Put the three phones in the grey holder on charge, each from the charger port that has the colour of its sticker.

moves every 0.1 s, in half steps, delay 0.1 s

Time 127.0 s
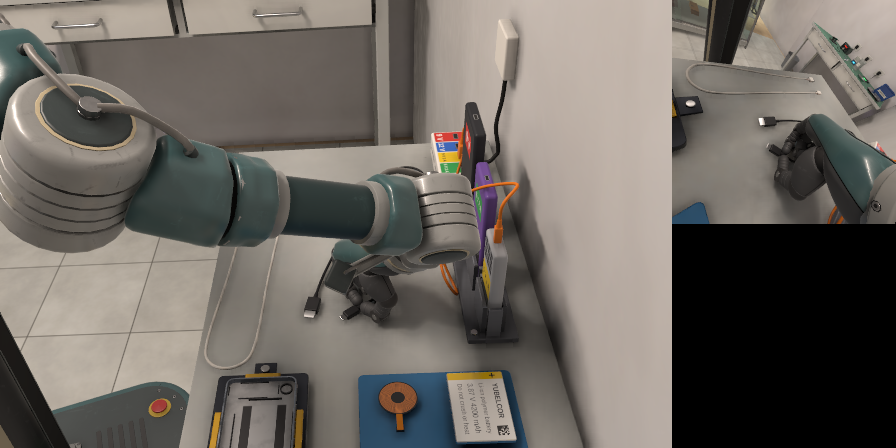C539 R495651394500600501444499583000t518538607i519554608m506543574r490540566l479539560e444566353

Rt501510494i502491495m500500497r500500497
R496498499t502512493i503488494m500500497l501500497
R496478501505498495500t502515491i502487492m500500497r500500497
R495454503511498489500t502512493i500489493m500500497r500500497l501501498
R501438504521500477500t502510495i502491495m500500497r500500497l500500498
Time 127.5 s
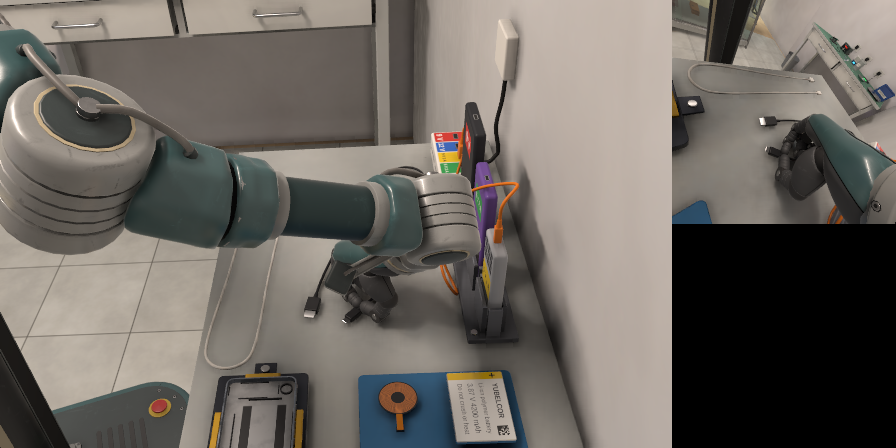C539 R495649394502600503443499582000t517539605i519552607m506544570r490540562l479539557e442563349

R505434505532500465500m500500497l500500498
R512436508536502458500t502511494i502490494m500500497r500501498l500500498
R519438507535504456500t503512494i503489493m500501498
R522442510531508455500t503513493i503488492l500501499
R526444511531512455500m500501499r499501499l500501499
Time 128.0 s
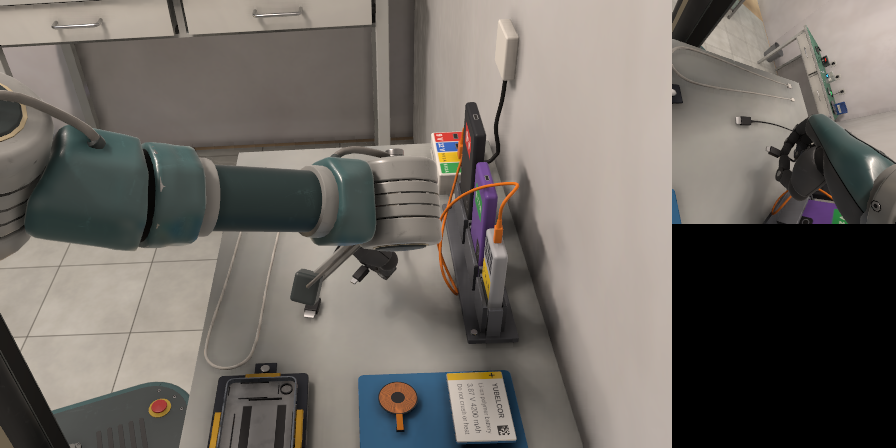C539 R500631396535589530444495583000t517539606i519552608m506544566r491541559l479540554e430553337

R527446514529516454500t503514492i503487491l500501499
R529446514525518453500m500500499r499501499l500501499
R531448515521522454500t503515491i503486490r500501499
R535450516519526453500i503485490m500500499r500501498l500500499
R537452516517530455500t503516490m500500499
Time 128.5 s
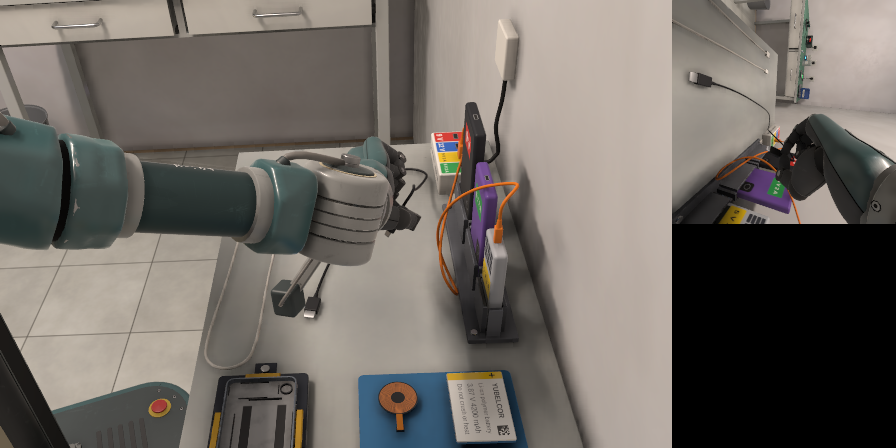C539 R510616400573557538457496590000t517539606i519552608m506545565r490542558l478542553e422547331

R539454517512534456500i503484489r500501499l500500499
R542460520508536457500t503517489m500500499r500501499
R545464519505538460500
R546472515502538463500
R544480512500538469500
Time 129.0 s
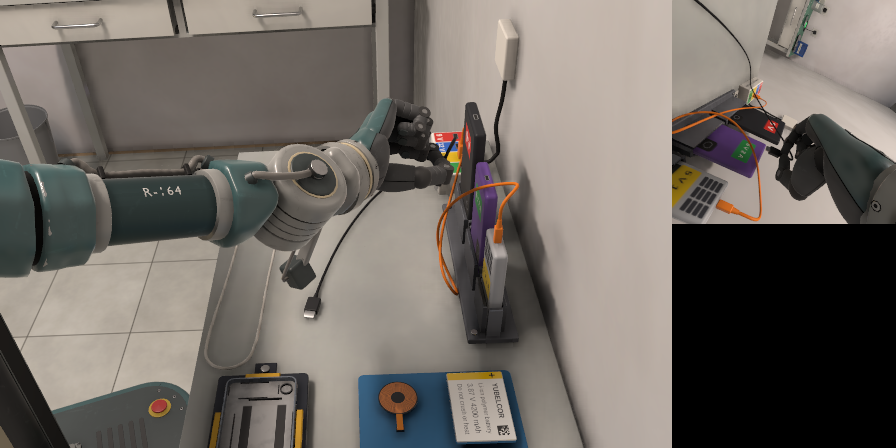C539 R523604403597522513487499599000t517539606i519552608m506545563r490543556l478541551e413567335

R542494512500526479500
R537504510499514487500
R523504506t503515491i503486490l500500499
Rt503514492i503487491m500501499
Rt502512493i502488492
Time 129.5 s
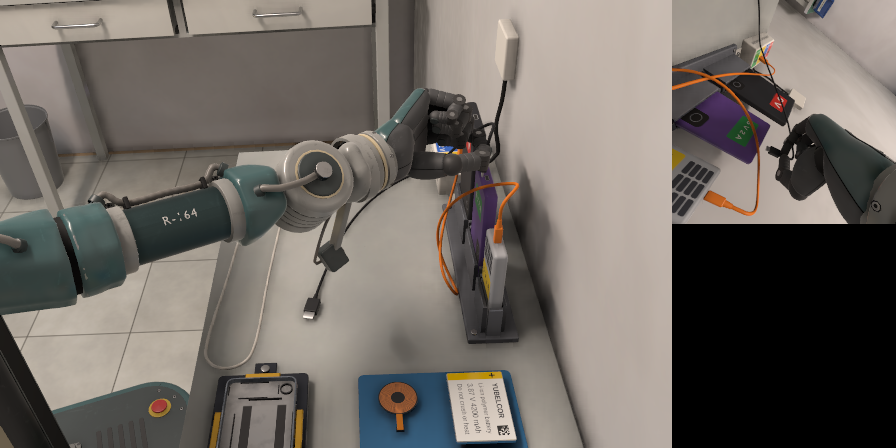C539 R532603404600509496504500600000t517539606i519552608m506545563r490543556l478542551e413581344

Rt502508496i502492495
hold
hold
hold
hold
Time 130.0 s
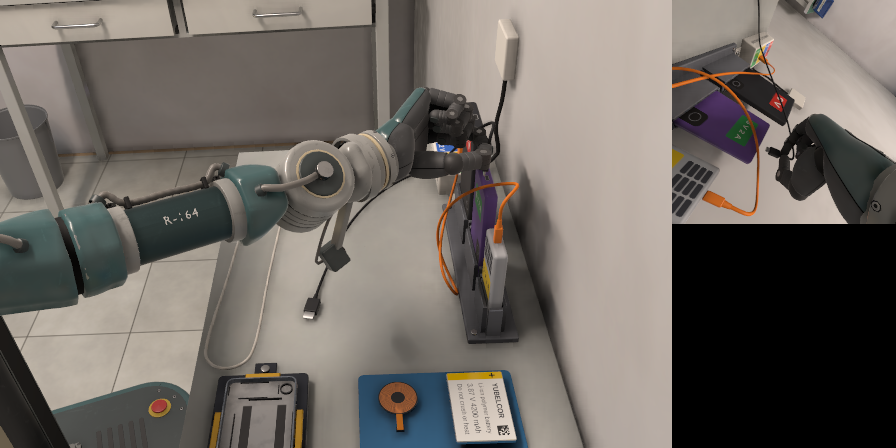C539 R532603404600509497503500600000t516539606i519552608m506546562r490543556l478541551e413581344

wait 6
R498500501502498499500
R498502501506494500500
R499502502511492499500
R499504502513490499500
R498506501513490499500
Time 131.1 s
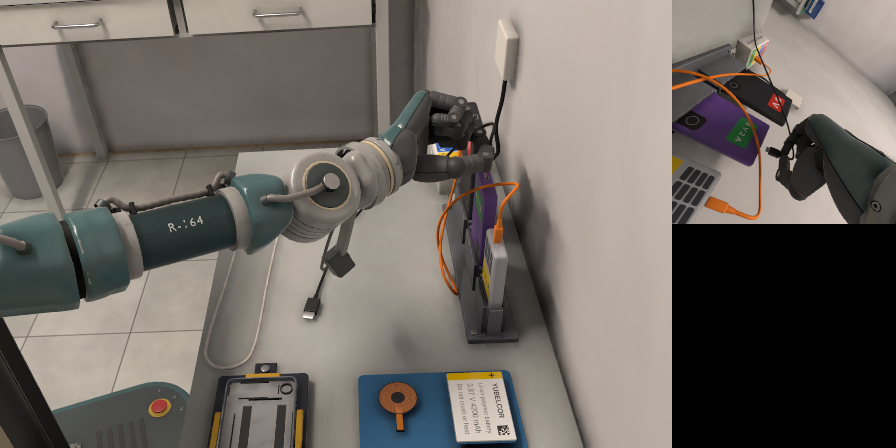C539 R532604405600508503498493600000t516539606i519552608m506546562r490543556l478541551e414581344

R498502499511490497500
R498502501509492498500
R498500501504494499500
hold
hold
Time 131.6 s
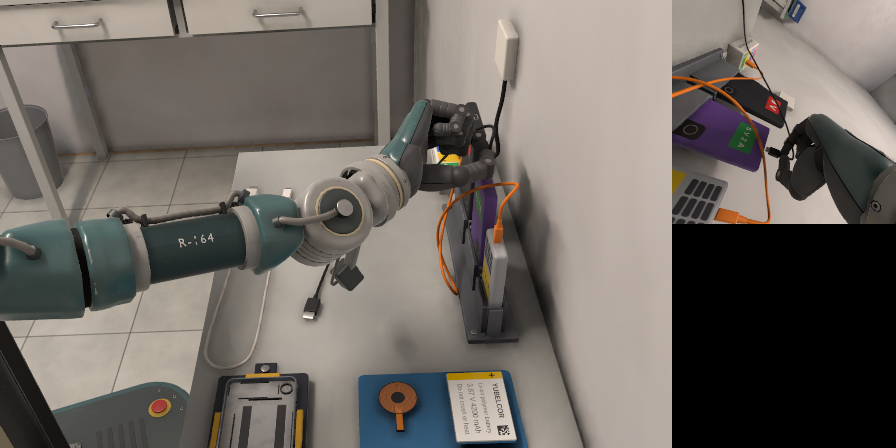C539 R532605405599507510491487599000t516539606i519552608m506546562r490543556l478541551e415580344

R498500501
hold
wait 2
R498498501502498501500
R499500502502494501500
R499500502502496501500
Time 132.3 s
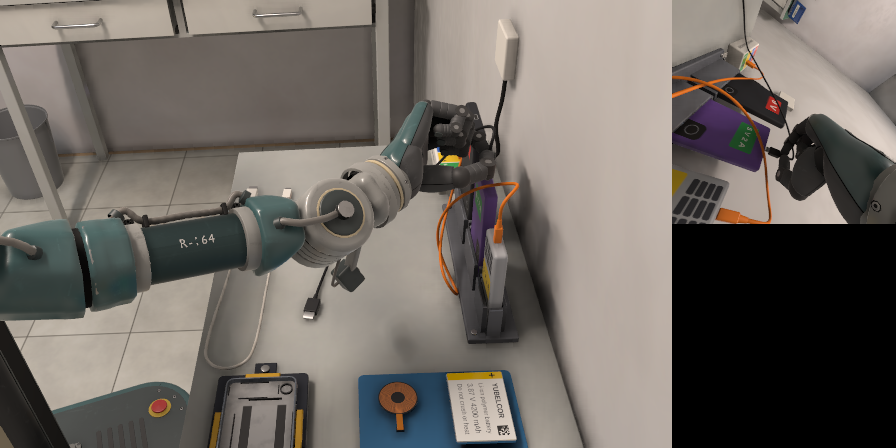C539 R533605405599507511490486599000t516539606i519552608m506546562r490543556l478541551e416580344

hold
R497502503
hold
R498506501502500501500t502510495i502491494
Rt503512494i503489493
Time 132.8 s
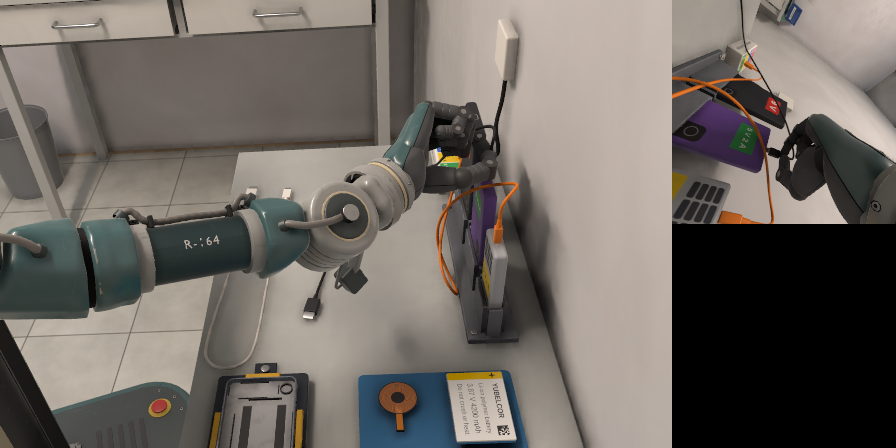C539 R533605405599507512489485598000t516539607i519552608m506546562r490543556l478541551e416580344

R496508501502500501500t503513492i503488491
R496510501t503515491i503486490
Rt504517489i504484488
R498508499500500500500t504518488i504483487
hold
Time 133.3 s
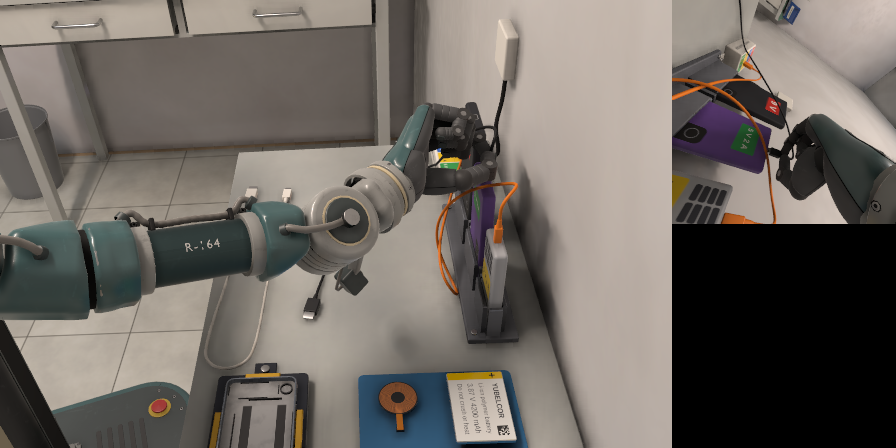C539 R533606405599507512489484598000t516539606i519552608m506546562r490543556l478541551e416581345

Rt504517489i504483488
R496508501t503514491i503486490m500499501l501500501
Rt503511493i503489492m500499502r500500501
Rt503508495i502491494m500499503r500499502l501500502
R496508501504498501500t502505497i501494496m500499503r500499503l501499503
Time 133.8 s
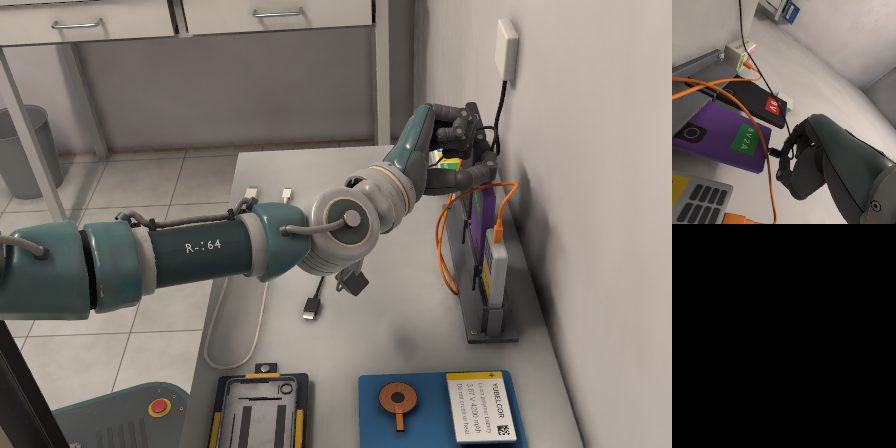C539 R533606405599507513489484598000t516539606i519552609m506545564r490543557l478541552e416581345

R496508501508496500500t502504498i501495497m500499504r500498504l501499503
R496510501506496500500
R496512501t502505497i501494496m500500503r500499502l500499502
R498512501t503506497i502493496
R498512501t503507497
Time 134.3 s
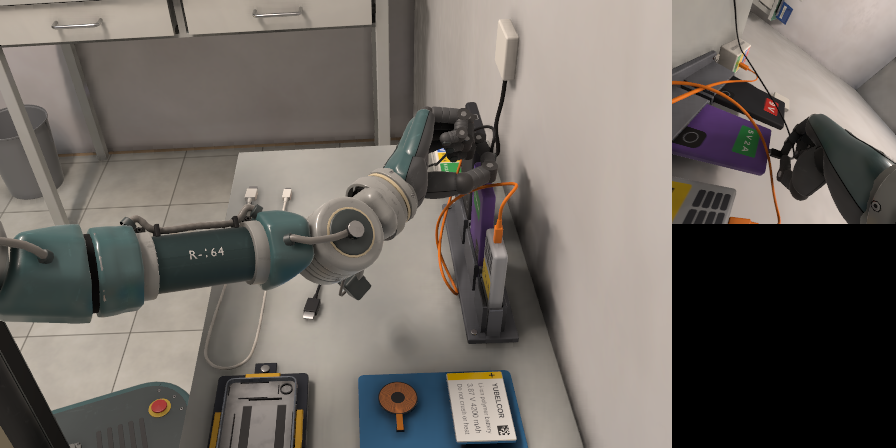C539 R533606405599505515486479597000t515539606i519553609m507544568r490541561l478540555e417582346

R496512501i502492495
Rt503507496i500491495
hold
Rt504508495i499490494m500500499r500501499l501501499
hold
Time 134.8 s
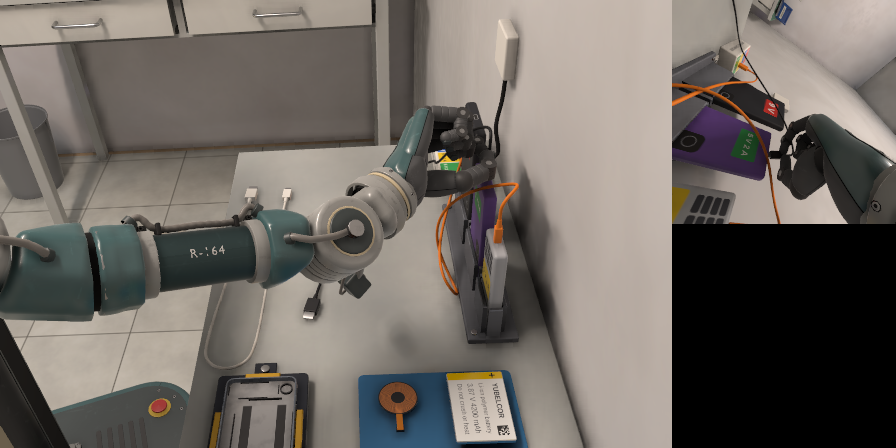C539 R533606406599505516486479597000t514540606i521553609m507544569r490541561l478540555e417582346

Rt505509494i501489493m500500498
Rt505506496i502492495m500500499
Rt504504498i501494497m500500501
R497510497r500499501l500499501
R498512493
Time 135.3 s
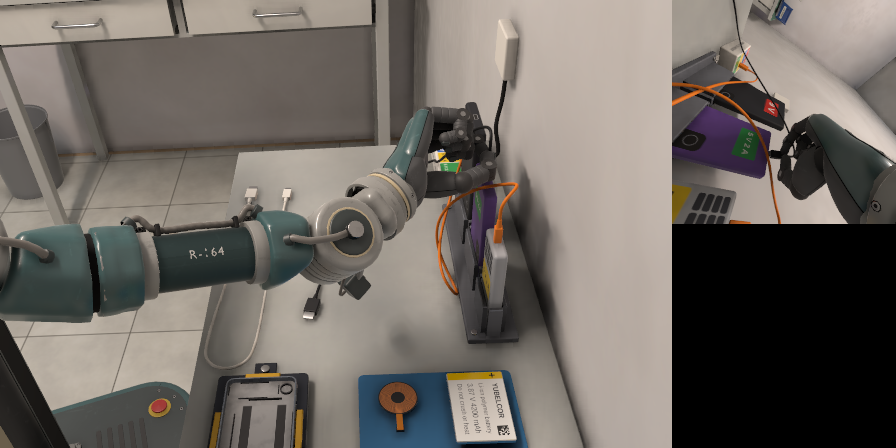C539 R533606405599505515486479597000t514540607i519553609m507544568r490542561l479540555e417582346

R498510493
R498510493
R498512493t504505497i501493496m500500501
R498512493t504506496i502492495
hold
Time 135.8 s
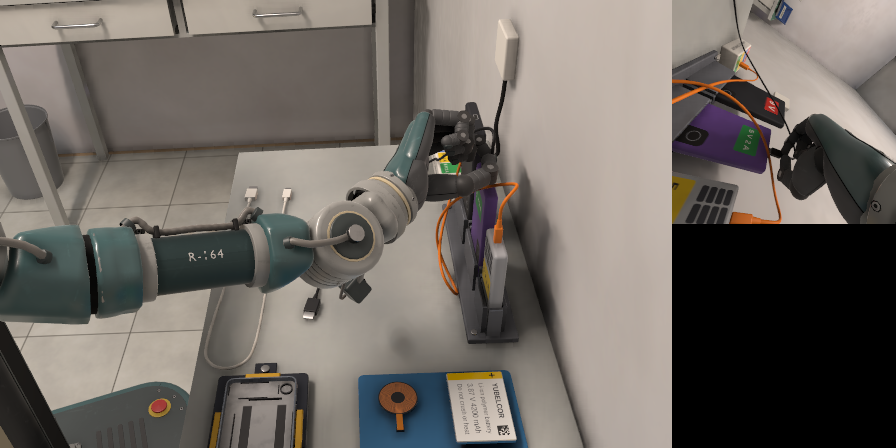C539 R533606404599505515486479597000t515540607i519553609m507544569r490541561l479539555e416581345

R497512497t504507496i502491494m500500499
hold
Rt503509495i501489493r500501499l500501499
hold
hold
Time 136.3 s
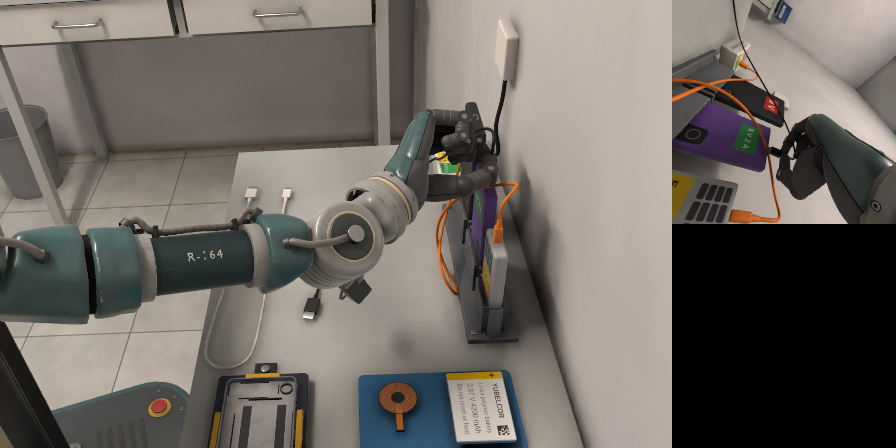C539 R533606404599505515486479597000t515540606i519553609m507544568r490542561l478540555e416581345

Rt504510494i503488493m500500499r500500499
hold
R498508501t504512493i503487492m500501498r500500499l500500499
R498502501
R498498501t504513492i503486491r499500499
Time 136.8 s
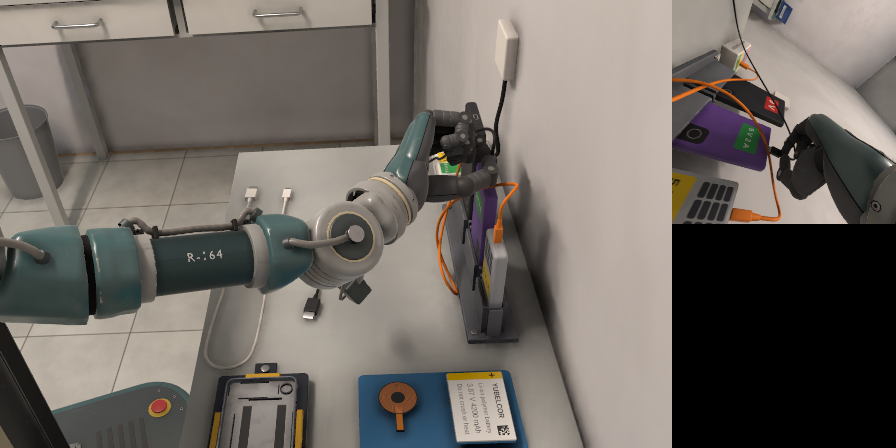C539 R533606404599506515486479597000t516540607i519553609m507544566r490542560l478540554e416581345

R497496503
R497496503500500500500t504514491i504485490m500500499r500501498l501501499
R497496503t503513492i503486491m500500498r500501498l500501498
Rt503509495i502490494m500500497r500501498
Rr500501498l500501498
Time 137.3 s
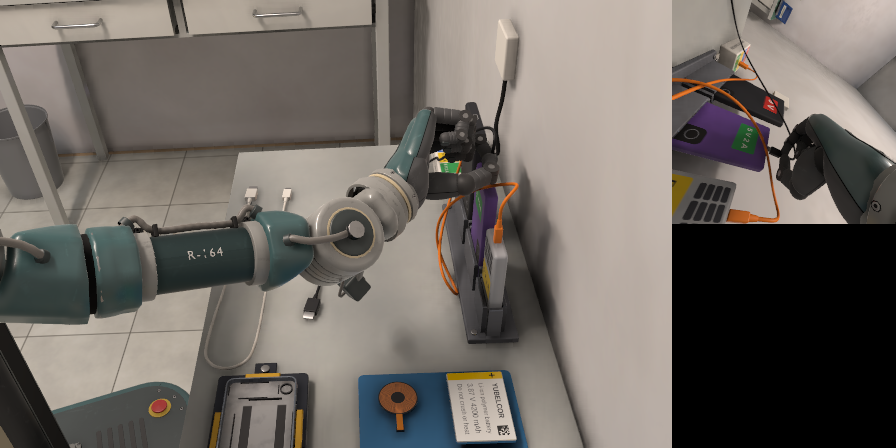C539 R533606404599506515486479597000t516540607i519552609m507545564r490542557l478541552e416581345

hold
hold
R496500505493510502500
R496500507488518507500
R496498507490514506500
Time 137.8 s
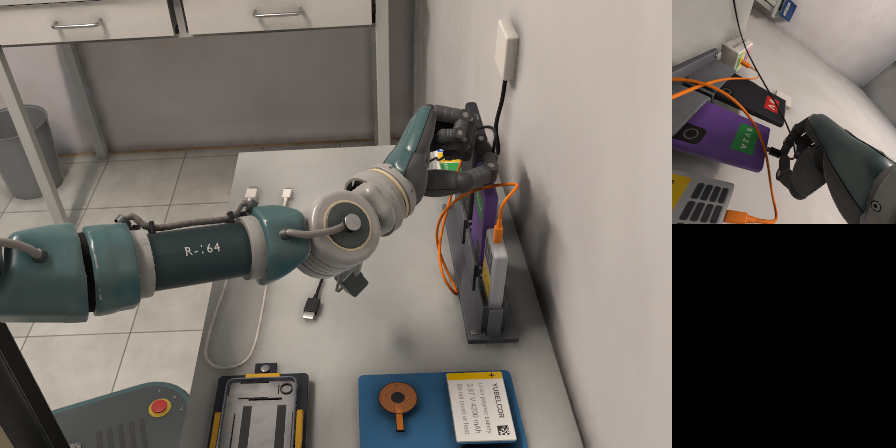C539 R533606404599509508493483598000t516540607i520552609m507545563r490543556l478542551e415581345

R497500503
hold
R498502501
R498504501t503511493i502489492
R496506501t503513492i502487491
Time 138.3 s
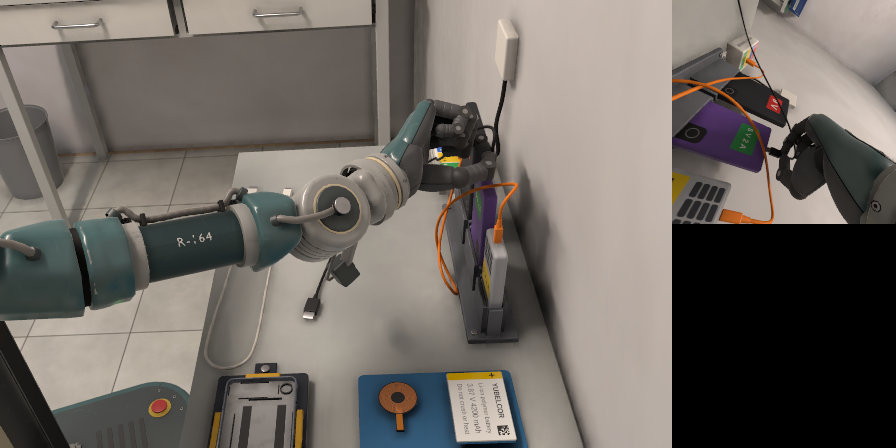C539 R533606405599510506496485599000t516540607i519552609m507545563r490543556l478542551e414582345

Rt504514491i503486490
R498506501t504516490i504484489m500501500
Rt504517488i504483487
Rt504518488i504482486
Rt505518488
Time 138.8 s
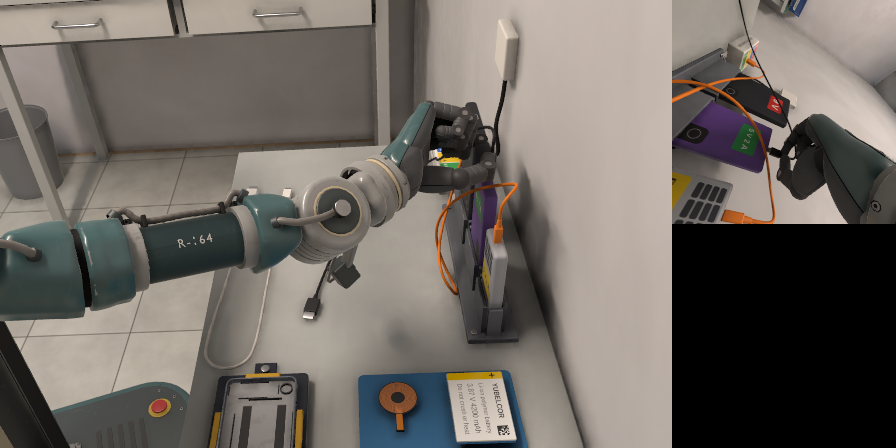C539 R533606405599510506495485599000t515540607i519552609m507545563r490543556l478542551e414582345

hold
hold
R496500501
R498498501
R499496502
R499496504
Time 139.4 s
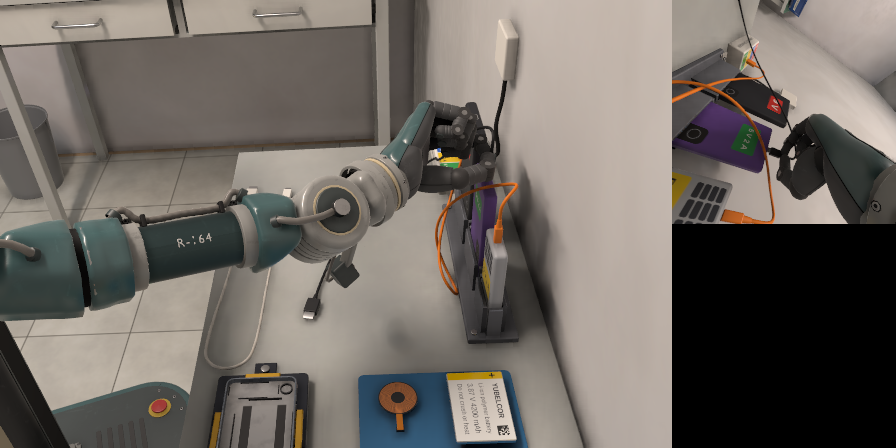C539 R533606405599510506496485599000t515540607i519552609m507545563r490543556l478542551e415582345

Rt504514491i503486490m500500499
R497498503t503510494i502490493r500501499
Rt503509495i502491494
Rr500500499
hold
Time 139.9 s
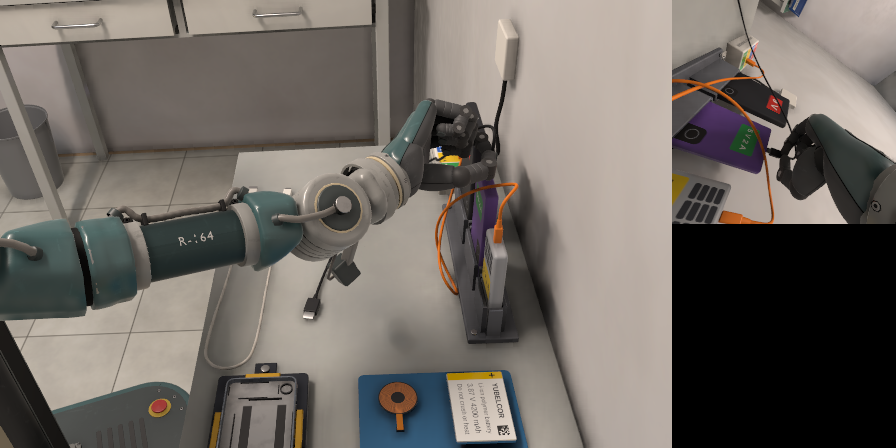C539 R533606405599510506496485599000t515539607i519552609m507545562r490544555l478542551e415582345

hold
hold
R497500503
hold
R497502503
hold
